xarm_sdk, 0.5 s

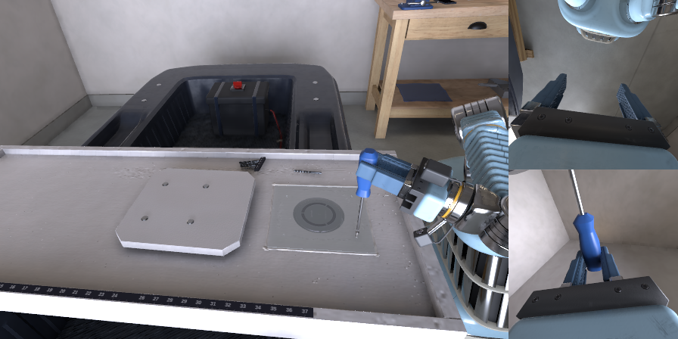R 450 -643 964, -42 -89 19, 91 -42 -1, 29. L 311 -31 962, 0 0 -100, 0 100 0, 94. Camera 925 -758 1298, -80 -14 -59, -13 99 -7
right.set_servo_cartesian([450.4, -642.8, 964.3, -2.1, 79.2, -117.2])
right.set_gripper_position(260)
left.set_servo_cartesian([310.7, -30.9, 961.6, 180.0, -0.1, 180.0])
left.set_gripper_position(850)

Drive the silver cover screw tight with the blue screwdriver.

right.set_servo_cartesian([450.3, -641.0, 962.4, -1.6, 79.2, -101.7])
right.set_gripper_position(0)
left.set_servo_cartesian([311.3, -31.7, 961.4, 180.0, 0.0, 180.0])
